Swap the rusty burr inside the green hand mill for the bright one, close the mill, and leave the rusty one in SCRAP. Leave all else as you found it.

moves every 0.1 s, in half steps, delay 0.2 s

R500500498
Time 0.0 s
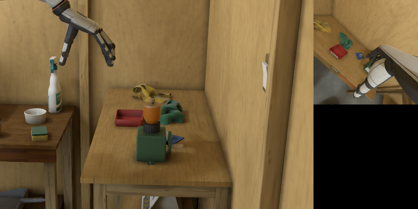C518 R441606701500600500598500520136t521485675i530648677m506649678r482650673l460647646e331556623

hold
Ri501500500m501500500r500485502l500497502
Ri503500500m502500500r501441491l502469509
Rm503500500r502416458l509424494
Ri503501500r503429424l511414454
Rr501467434l507445436
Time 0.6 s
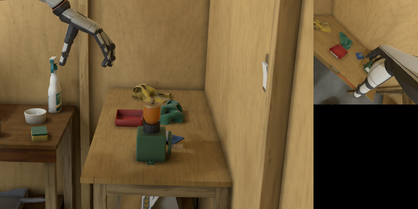C518 R442606701500600500598500519136t521485675i532648677m507649678r483608670l461627654e331556624

Rr501494465l501486451
Rl500502478
Ri500499500r501501497l501501492
R511500493t500506502i500494501m500494500l501500495
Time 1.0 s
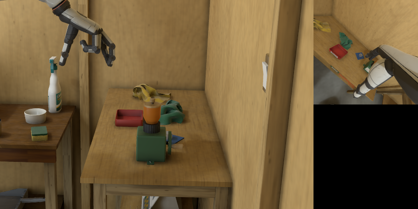C518 R442606701500600500598500519136t521484675i534648677m509649678r485556596l469555591e331556624

R525504486500502500500t500511502i500489501m500488500
R550510473500504500500t500511501i500493499m500488500
R573516463502506500500t500511500i500496498m500488500
R587518456502510500500t500509499i500494498m500488500
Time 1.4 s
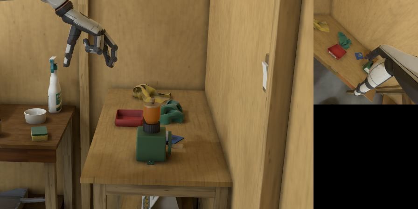C518 R446607699500600500598501519125t522492677i534637680m509640678r486557594l470556585e332555625

R594520450500512498500t500511500i500489500m500488500
R596520450500512498500t500512500i500488500m500488500
R596522450500514498500t500512500i500487500m500489500
R598522450498514496500t500509500i500495500m500495500
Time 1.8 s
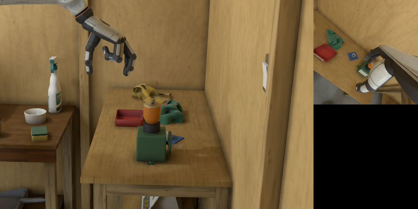C518 R465612689499600500599501512099t522505677i534627678m509625678r486557594l469556585e340555631

R595520452498514496500t500503500i500495500m500496500
R593518452500512498500t500498500i500499500m501500500
R589518454500510498500t500506500i500495500m500495500r500500499l501500499
R573514461498508496500t500502500i500499500m500499500r500499500l501500500
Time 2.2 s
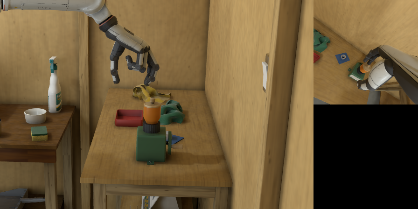C518 R486617678498600500600502502081t522515677i533618678m509617678r486557594l469556585e354555637

R550510473t500507500i500496500m500496500r500500499l500500499
R525502486500502496500t500499500i500501500m500501500r500500501l500500501
R506500494
Rm500502500l501500500
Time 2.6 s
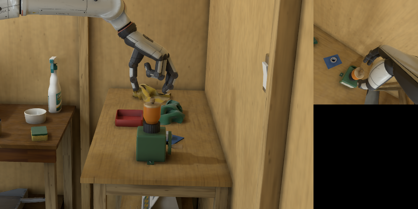C518 R500620671498600500600502498074t522519677i533614678m509614678r486557593l470556584e367558639

hold
hold
hold
hold
hold
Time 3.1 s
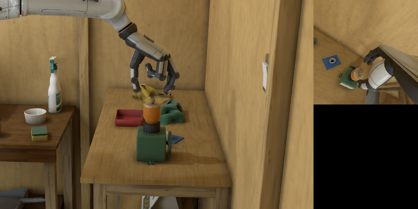C518 R501620671500600500600500497077t522517677i533616678m509616678r486557594l470556585e367558639

R496496498
hold
R498496498
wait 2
R498512498
R500528498
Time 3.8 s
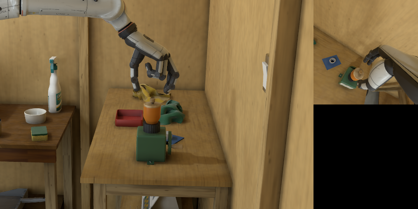C518 R500620671500600500600500497077t522517677i533616678m509616678r486557594l470556585e367558639

R500548498
R500558498t500503500i500497500m500497500
R500556498t500505500i500495500m500495500
R498544498i500495500m500495500
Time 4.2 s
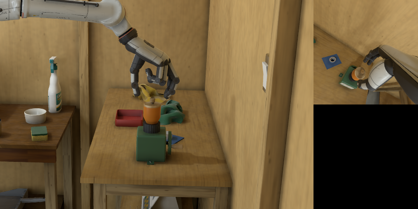C518 R501626670500600500600500497077t522517677i533616678m509616678r486557594l470556585e367559639

R498532498t500505500i500498500m500498500r500500499
R498520500t500515498i500493499m500493498r500501496l500500497
R498510500t500502500i500498500m500498500r500500499l500499500
Rt500497500i501500500m500501500r500500501l500500501
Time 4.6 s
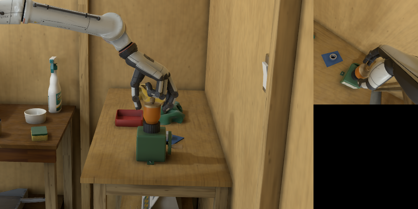C518 R501636670500600500600500497068t522522677i533611678m509611678r486557594l470556584e368559639

R498498498t500493501i500503501m500503501
Rt500501500i500497500m500497500
Rt500510500i500491500m500490500
Rt500513500i500487500m500488500
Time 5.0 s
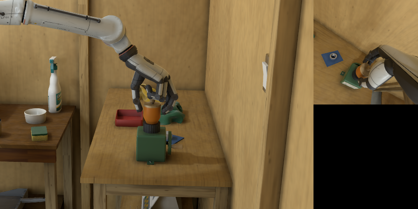C518 R501638670500600500600500497065t522524677i534609678m509610678r486557593l470555585e368559639

Rt500504500i500498500m500499500
Rt501518496i499493498m500493497r500500497l501500497
Rt503534490i498485496m499486494r500500496
Rt503542486i498480495m499481493r500500496l501501496
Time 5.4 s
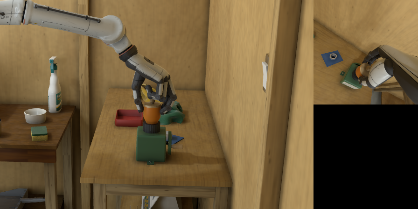C518 R501638670500600500600500497052t522529677i534602679m509603679r486557594l470555585e368559639

Rt503540487r500500496l501501496
Rt503542487i497478495m500479494r500500496
Rr500501496l501501497
Rm500479493r500501496l500501497
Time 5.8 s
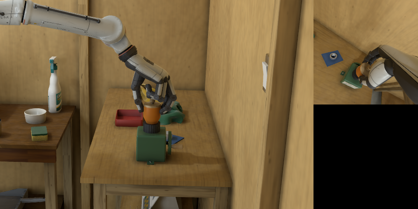C518 R501638670500600500600500497049t522532676i534602678m508603677r486557589l470556580e368559639

hold
Rr499501496l500501497
R498494498
R498488498r499501497l500501497
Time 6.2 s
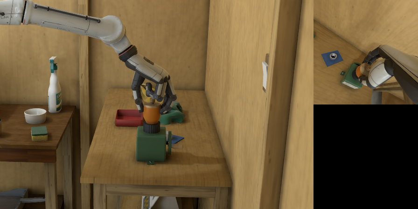C518 R501638670500600500600500497049t522532677i534602678m509602678r486558584l470557576e368559639

R498480498
R498476498t504542486r500502498l500501498
R498476498498502500500
R496468498
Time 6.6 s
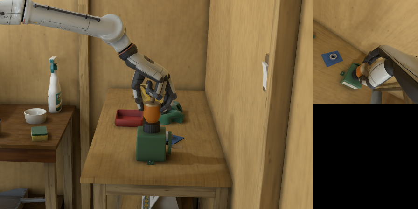C518 R501636670500600500600500497049t521532677i534602678m509602678r486559581l469559573e368559639

R487464491500504500500
R473472482500506500500
R460490471500508500500
R450510465500510500500
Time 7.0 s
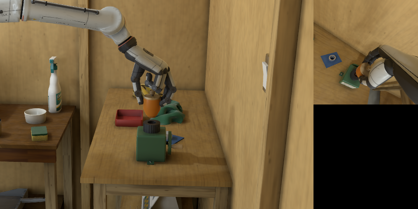C518 R500630670500600500600500495049t521532676i534602678m509602678r486560580l469559572e366558639

R441530458500514500500
R437546456500516502500
R437558458500518502500
R443566460500520502500
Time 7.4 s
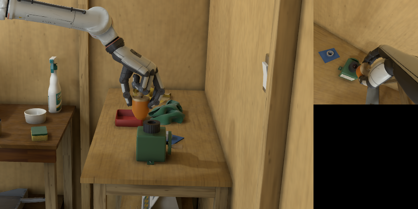C518 R491631664500600500599500489049t521532676i534602678m509602678r486560580l469559572e356556636

R450570465498518502500
R460570471498516502500
R469572478498514500500
R479572485498512500500
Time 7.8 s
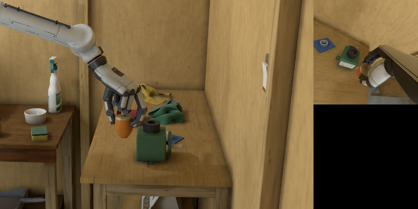C518 R477646654500600500596500473048t521532676i534602678m509602678r486560580l469559572e346555633

R487564491500508502500
R492550495500506502500
R496534498
R498522500
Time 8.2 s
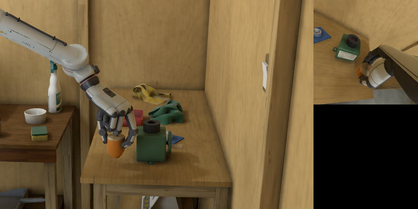C518 R472660651500600500594500465048t521532676i534602678m509602678r486560580l469559572e347555634

R500512500
hold
hold
hold
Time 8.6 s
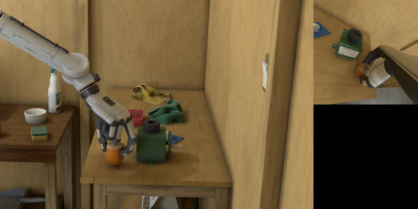C518 R471668651499600500593501463048t521532676i534602678m509602677r486560580l469559572e350555635

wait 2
Rt502522495i499489498m500489497
Rt499500500i500499500m500499500
Rt500499500i500501500m500501500
Rt500499500i500502500m500502500
Rt501500500i500503500m500502500
Rt500499500i500503500m500503500
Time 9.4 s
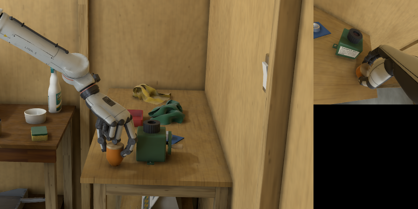C518 R471668651499600500593501463052t521529677i534602678m509603678r486560580l469559572e350555634

Rt500492500i500507500m500508500r500500504l501498504
Rt500493500i500505500m500507500r500498505l500498504
Rt500495500m500503500r500496506l501497508
Ri499500500m500498500r500498508l500499505
R498488498500502498500t500499500i499501500m500499500l501500505
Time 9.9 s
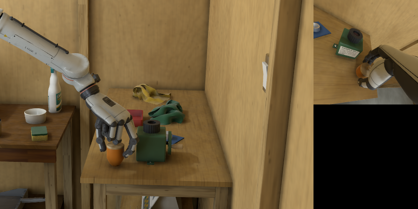C518 R471668651499600500593501463067t521523677i534610678m509612678r486559584l469557576e350555635

R498472498500504498500r500501505l501500502
R500450500500516500500i500501500r500500503l501500502
R500432500500532502500r500500503l500500502
R504432502500542502500l500500502
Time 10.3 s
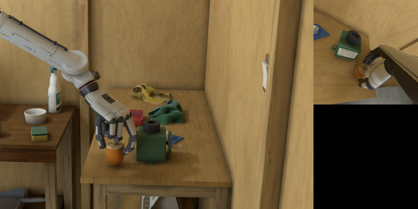C518 R471664650500600500592500460067t521522677i533611678m509611678r486557591l470556582e349555634

R510444507500542500500l500499502
R523456516498546500500t500496500i500504500m500504500
R536462526498554502500l501499501
R548468533500560502500
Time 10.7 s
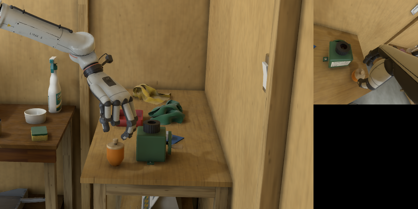C518 R473651651501600500576500435068t521522677i533611678m509611678r486557594l469556584e350555635

R550474533500562502500
R550478533500560502500
R548482535500558502500
R546486533500554502500
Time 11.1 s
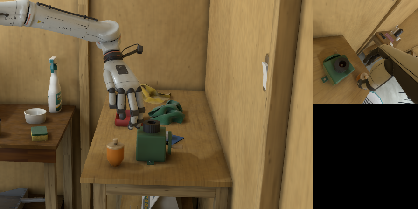C518 R483644658500600500539500408075t521518677i533615678m509615678r486557594l470555585e369560644

R542492529500546500500
R538494525500538500500
R535498522500536500500
R533506520502532500500
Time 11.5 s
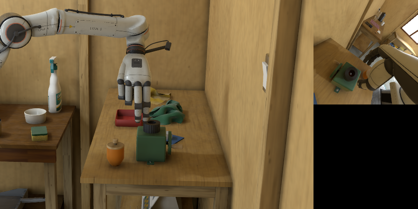C518 R492641664500600499505499400075t521518677i533615678m509615678r486557594l470555585e391573655

R529514520502528502500t500502500i500499500
R521526513502526500500t500505500i500495500m500495500
R512542507502522500500
R504540500500516500500t500502500i500499500m500499500
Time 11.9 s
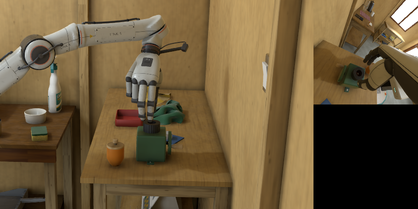C518 R500642670499600500478499403074t521519677i533614678m509615678r486557594l470555585e407591661

R500532500t501510499i500496499m500497499r500500498l500501498
R498518498t500502500i500497500m500497500r499500500l500501500
Rt500506500i500491500m500491500l500500501
R498498498t500508500i500489500m500489500r500500501l500499501
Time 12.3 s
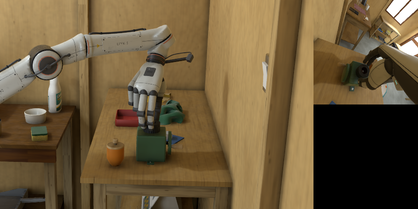C518 R501651671499600499469499405062t522527676i533609678m509610677r486557593l470556584e413599663

Rt500506500i500493500m500493500
Rt501515497i499494498m500495498r500500497l501500498
Rt503531491i498486496m500488495r500500496l501501496
Rt504543486i498480495m499482493r500500496
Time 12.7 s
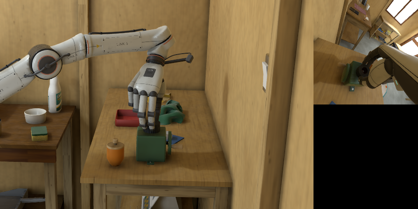C518 R501651670500600500469499405051t521530677i534603678m509602678r486557594l469555585e412599663

Ri498479495r500500496l501501496
Rt504543486i497476494m499478493r500500496l501501496
Rr500500496
Rr500501496l500501497
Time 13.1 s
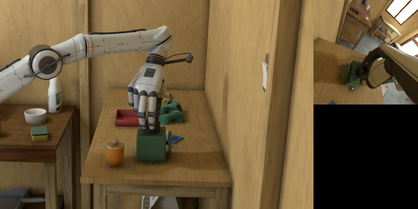C518 R501651671500600500469499405048t522533676i534602678m508602677r486557589l470556580e412599663

Rm500479493r500501496l500501497
hold
R496498496500490500500m500480493r500501496l500501497
R496498496500476500500t503542486i498477495l500501497
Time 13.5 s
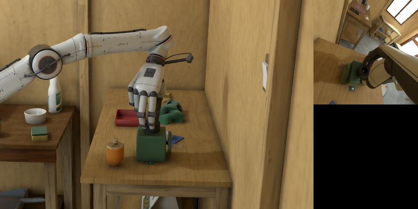C518 R501651671500600500469500405047t522533676i534602678m508601677r486558584l470558575e412599663

R498498498500466500500
R498498498500462500500i498478495r499502498l500501499
R498498498500462498500
R498500498500460498500
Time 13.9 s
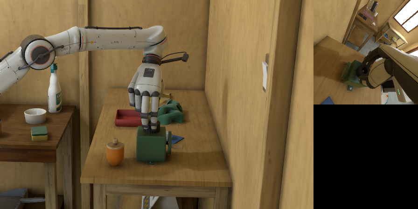C518 R501651671499600500484500401047t522533676i534601678m508601677r486559581l469559573e407591662

R498500498500446500500
R498500498500432500500
R498500496500426498500
R498500496500422498500
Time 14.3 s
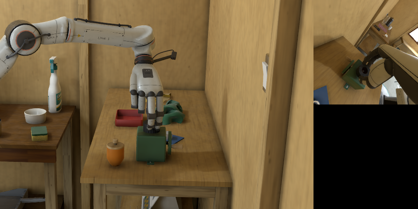C518 R501651671499600500525500403047t522532676i534601678m508601677r486560579l469560572e397579658

R498500498500418498500m500482494r500501500
R498500496502414498500
R498502496502412498500
R498502496502420498500
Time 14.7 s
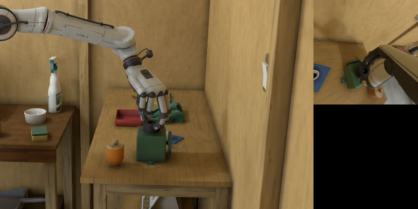C518 R501651671499600499576500435047t521532676i534601678m508601677r486560580l469560572e382566650

R498502498502436498500
R498502498502446498500
R498502498502452500500
R498502498502452500500
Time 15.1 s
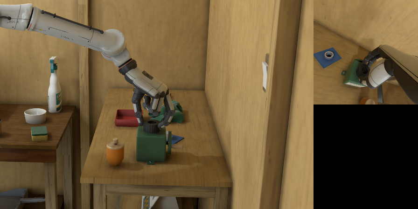C518 R501651671499600499599500485047t521533676i534601678m508601677r486561580l469560572e372560642

R498502498502454500500
R500502498502454500500
R500502498500454500500
R500502498500454500500
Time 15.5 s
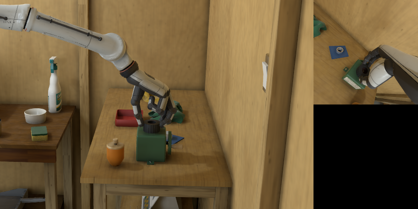C518 R501650670500600499598501520047t521533676i534601678m508601677r486561580l469560572e371560639

R500502498502452500500
R500502498502448500500
R500502498502446502500
R500502500502446502500
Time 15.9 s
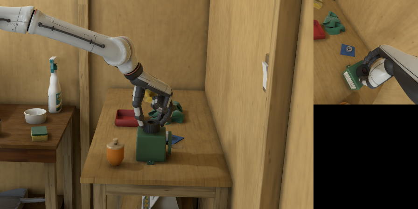C518 R501650670500600499584500554047t521532676i535601678m508601677r486561580l469560572e374561637

R500502500502438502500
R500502500502428502500
R500502500502422502500
R500502500502422502500
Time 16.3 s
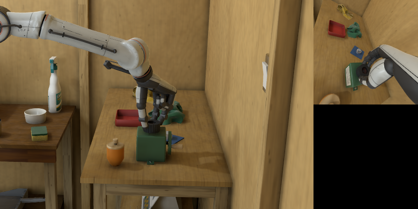C518 R501650670501600499558501581047t521532676i535601678m508601677r486561580l469560572e384565635

R500502500500424502500
R500502500500428502500
R500502502500440504500
R500502502500450504500
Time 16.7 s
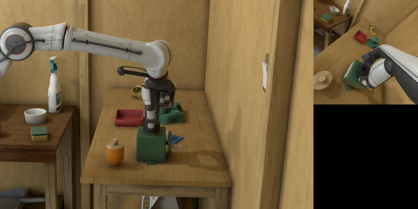C518 R501650670501600500504500600047t521532676i535601678m508601677r486561580l469560572e401577634

R500502502500454502500
R498502500500456502500
R498502502498464502500t501524494i498488497m501490497
R498502502498480502500t500502500i500499500m500499500
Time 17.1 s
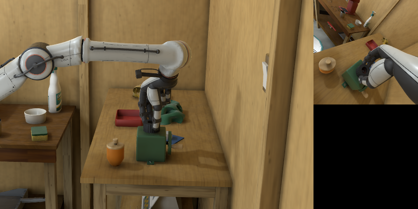C518 R501650670501600501460500591047t522532676i535601678m508601677r486561580l469560572e414592636

Rt500499500i500501500m500501500
Rt499499500i500501500m499501500
Rt499499500i500502500m500502500
R498502500t499498500i500502500m500503500
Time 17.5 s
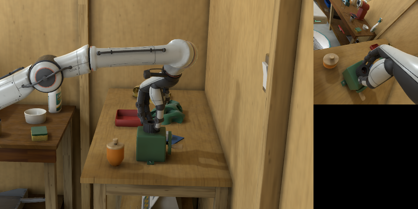C518 R501650670501600500448500586051t523530677i535603678m508602677r486561580l469560572e420602637

Rt499492500i499508500m500509500r500498503l500499502
Ri499506500m501507500r500499505l501497507
Rt499496500i499503500m501503500r500496507l500498505
R498498498500508500500r500498508l501498507
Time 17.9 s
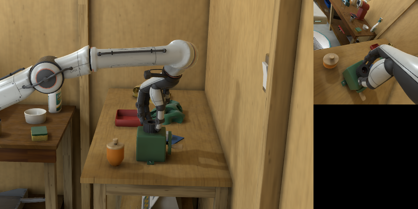C518 R501651670500600500448500586062t522525677i534608678m508608678r486559581l469559573e421603637

R498498498500524500500t500501500r500500505l500500504
R496496498500538500500t500501500r500501505l501500502
R496496500502542498500r500500503l501500502
R498496500502542498500r500500503
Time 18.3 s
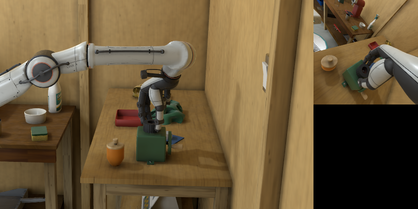C518 R501651670499600499459500591065t521523677i534609678m509609678r486558590l469557581e418598637

R500496498502548498500r500499502l500500502
R500498498500562496500l500499502
R498496498500572496500
R496494498500576496500l501499501
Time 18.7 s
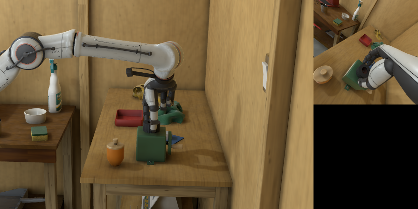C518 R501651670498600500494500600064t521523677i534609678m509609678r486557593l469557583e408584634

R496496498500580496500
R496496498500580496500
R498496500500570496500
R498496500500560496500
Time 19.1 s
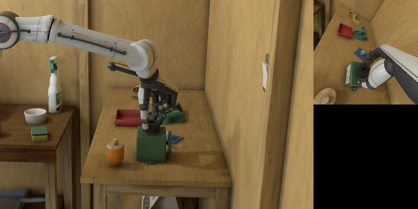C518 R501651670498600500550501586064t521523677i534609678m509609678r486557594l470555584e390569634

R498498498498554496500
R498496498498554496500
R498496500498550496500
R498496500498546498500
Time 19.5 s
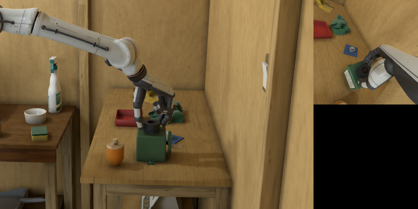C518 R501651670499600500584501555064t521523677i534609678m509609678r486557594l470555584e378562636

R498498500498544498500
R498496500498544498500
R498496500498546498500
R498498500498548500500
